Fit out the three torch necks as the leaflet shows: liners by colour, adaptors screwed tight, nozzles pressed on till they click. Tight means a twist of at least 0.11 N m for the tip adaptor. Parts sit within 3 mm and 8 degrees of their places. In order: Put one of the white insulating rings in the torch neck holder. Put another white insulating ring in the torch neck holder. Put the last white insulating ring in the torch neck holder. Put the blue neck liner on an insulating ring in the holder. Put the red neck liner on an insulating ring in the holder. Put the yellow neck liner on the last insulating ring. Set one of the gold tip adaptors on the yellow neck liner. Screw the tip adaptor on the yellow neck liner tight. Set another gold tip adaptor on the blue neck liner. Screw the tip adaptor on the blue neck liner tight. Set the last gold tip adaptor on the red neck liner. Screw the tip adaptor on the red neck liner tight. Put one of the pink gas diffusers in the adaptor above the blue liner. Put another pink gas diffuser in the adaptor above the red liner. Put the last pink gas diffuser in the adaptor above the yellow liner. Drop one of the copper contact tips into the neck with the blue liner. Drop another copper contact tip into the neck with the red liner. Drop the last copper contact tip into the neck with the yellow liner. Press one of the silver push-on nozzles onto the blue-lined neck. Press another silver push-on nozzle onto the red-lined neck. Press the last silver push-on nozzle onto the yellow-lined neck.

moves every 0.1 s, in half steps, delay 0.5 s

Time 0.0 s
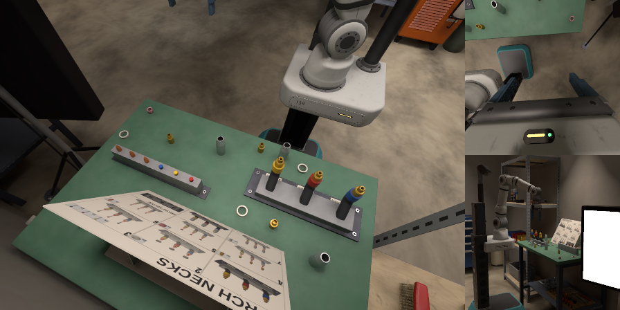C558 R474572414499600500408499539110e562488414

hold
R495494496500502500500
R487484490500504500460
R471494478500512500460
R452522464500520500460
R436550455500524500460
R430564450500526500460
R430568450500526500460
R430568450500528500466
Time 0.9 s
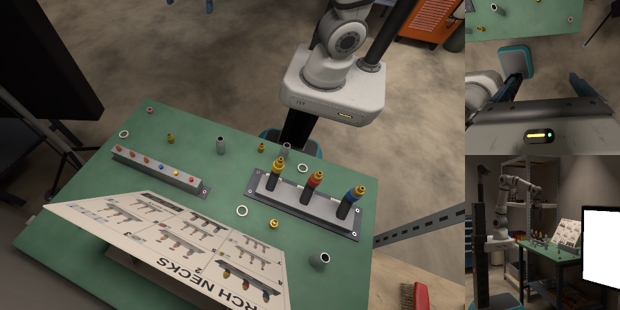C558 R471570412499600500410499543106e560488414

R430570450500528500500
R433570450499526502500
R433570450499526502500
R431568451499528502500
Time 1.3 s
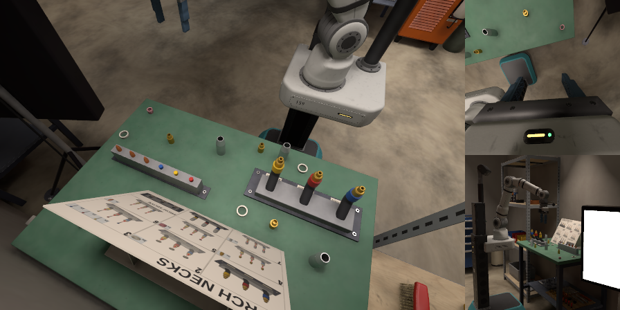C558 R457582403500600500419500558070e544494410

R431570451500528500500
R431568451499526502500
R431568451500526503500
R431568451500528503500
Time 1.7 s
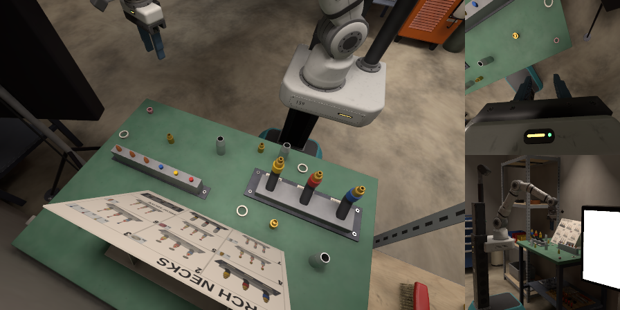C558 R443596393500600500431500573045e527503405

R431570449500528500500
R431570451500526500500
R435572454499526502500
R439578457499524502500
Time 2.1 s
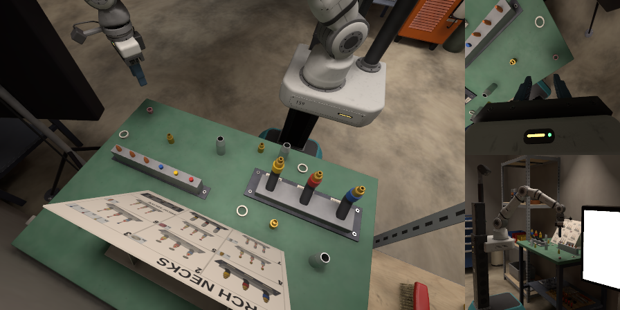C558 R428610383500600500447500585045e512517400

R451584466499520502500
R467588478500512500500
R482574487499506502500
R492554494
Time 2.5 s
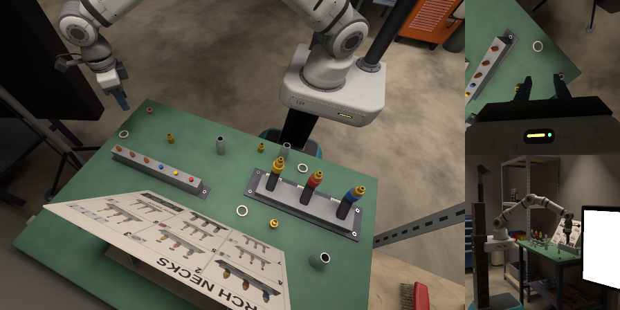C558 R414624373501600500464500593045e498535393

R498530499
hold
hold
hold
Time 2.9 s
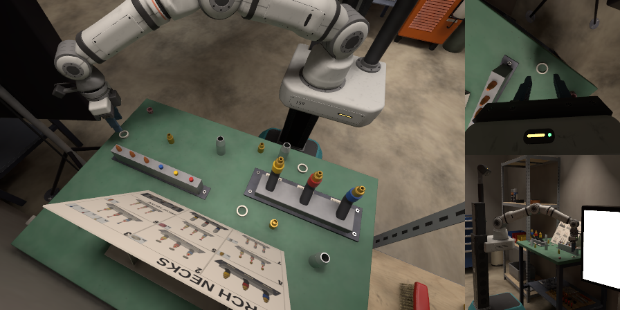C558 R406641367501600500474500596045e491554390

hold
hold
R500500500
hold
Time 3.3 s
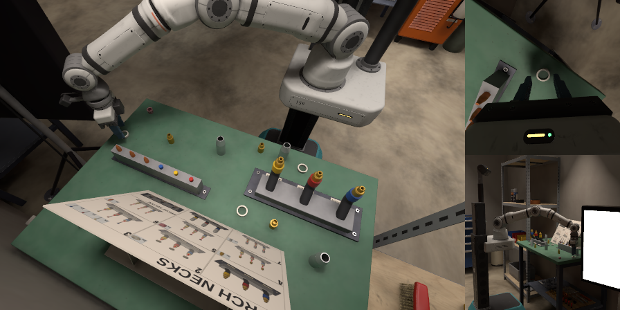C558 R406645367500600500474500597045e490555390

hold
hold
R499512502
R498524503
R498532503
R499528502
R500516500
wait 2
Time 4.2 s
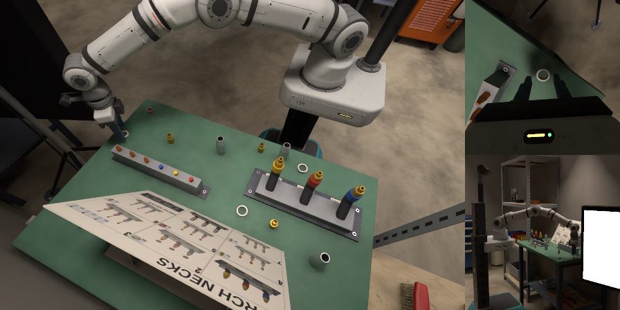C558 R406647367500600500474500596045e490557390

R502500501500502500460
R500500500501502498460
R500500500500500500460
R500500500500500500460
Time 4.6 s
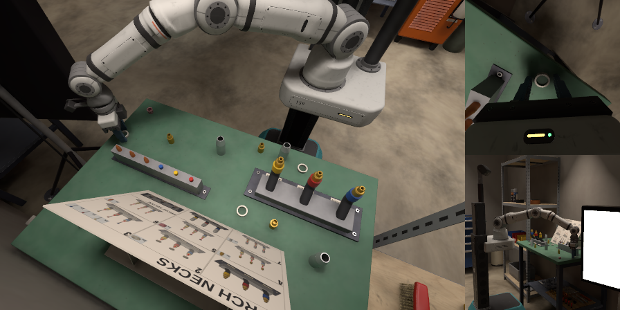C558 R406651368500600500474500596045e489559390

hold
hold
hold
hold
R503480500500498500500
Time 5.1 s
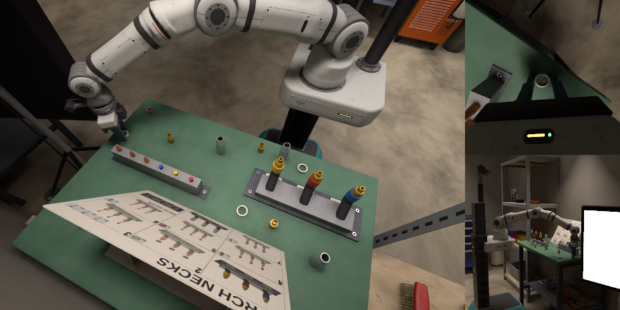C558 R406651368500600500474500597031e489559390

R507460498
R522432491500496500500
R540418483500492500500
R561412475500486500500
R577422470500484500500
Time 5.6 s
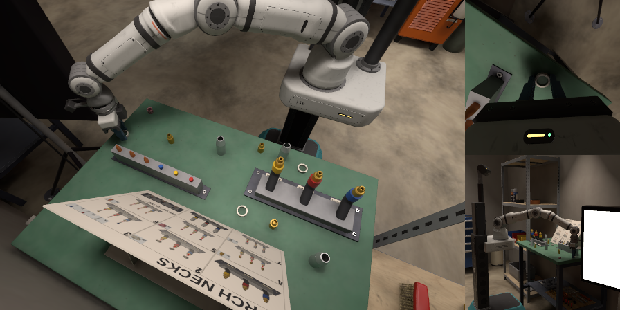C558 R406650368500600500474500597031e489559390

R590440467501480498500
R599456461501478498500
R604468460501478498500
R605474459500478500500
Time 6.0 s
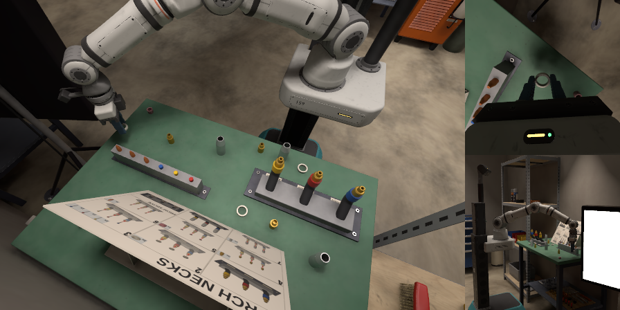C558 R413635364500600500469500595031e496542389

R607478460498478499500
R607478460500478497500
R605478459501478498500
R607478457501478498500
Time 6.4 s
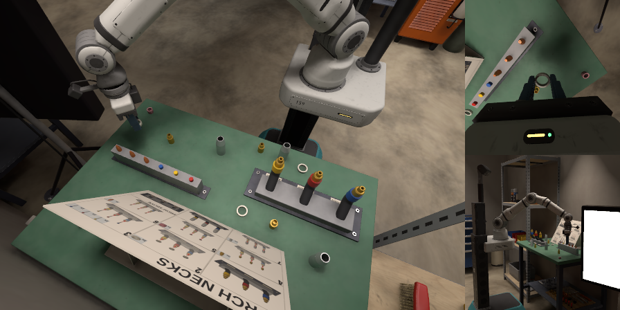C558 R433625357500600500455499589031e509524386

R607478457498478499500
R607478460498476499500
R607478460500476500500
R608478458501478498500
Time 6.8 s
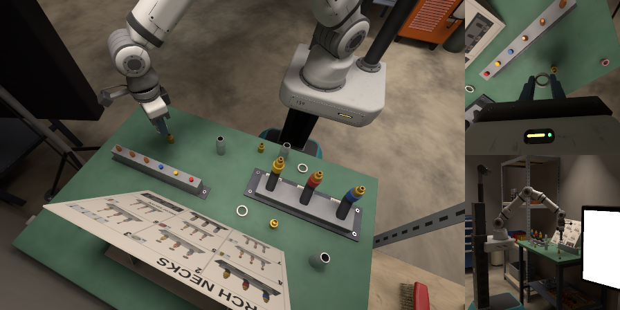C558 R455621348500600500442499581031e523511383

R607478457501478498500
R605478459500478497500
R607478460498478499500
R608480458498478499500
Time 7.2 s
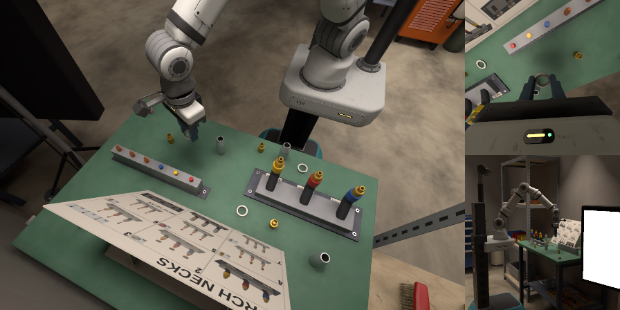C558 R477617340499600500429499570031e537503382

R608484458501476498500
R608488458501476498500
R608492458498478499500
R611496458498478499500
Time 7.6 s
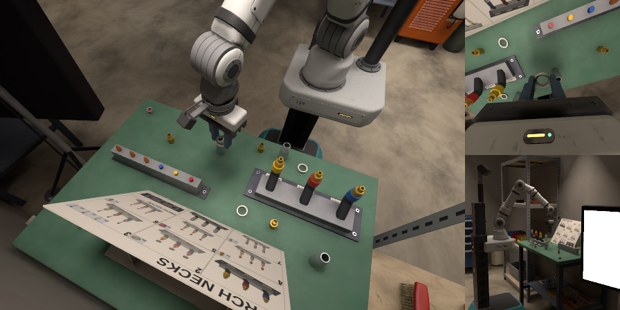C558 R499612331499600500419499558031e550497382

R609498457500478497500
R608500456501478498500
R609500457500476500500
R611500458498476499500
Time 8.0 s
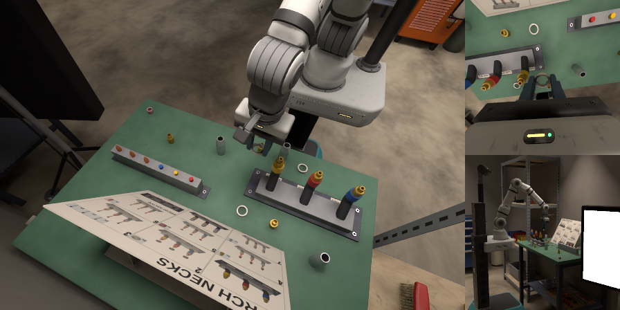C558 R521610322499600500410499544031e561494382

R609500457498476499500
R607500457500478497500
R604504458500478497500
R596508462498480499500
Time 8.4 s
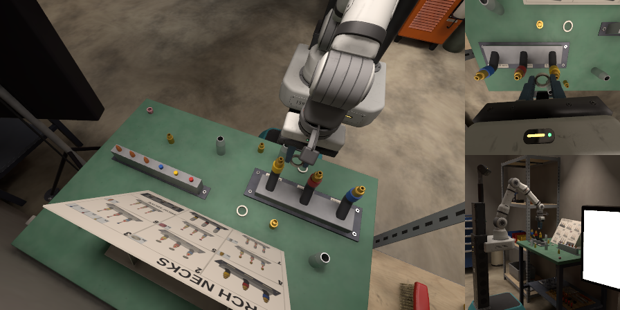C558 R544610314499600501404499529031e569493380

R570516473500486500500
R543520482500492500500
R517514490
R505506496
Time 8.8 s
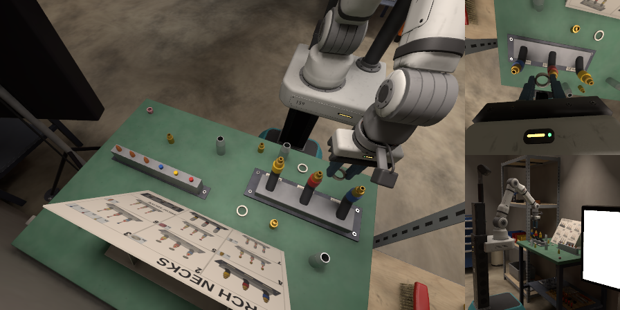C558 R566610305500600500401500513031e577494376

hold
hold
hold
hold
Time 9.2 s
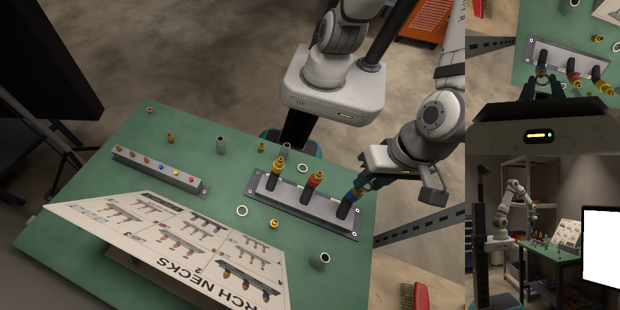C558 R576613301499600500400499506031e580496371

hold
R500508503
R502516504
R502524504
R502528501
R502530501
R502530501
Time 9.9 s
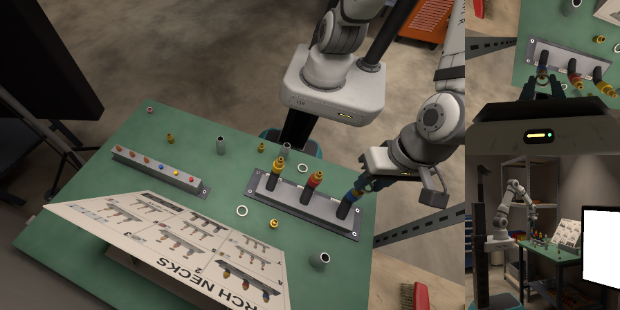C558 R576613301500600500400500506031e580496371

R499526502
R499522502
R500512500
hold
